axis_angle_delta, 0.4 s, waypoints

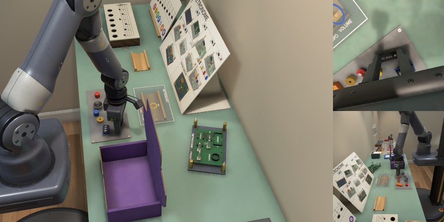R 345 219 22, 0 0 -100, -33 -94 0, 36. Base. Camera 290 -728 1054, 16 68 -71, 98 -21 3

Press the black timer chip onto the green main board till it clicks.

position: 2.7 0.5 2.7; rotation: 0.01 -0.05 1.00 24.4; gripper: 0.0
base: 0.0 0.0 0.0
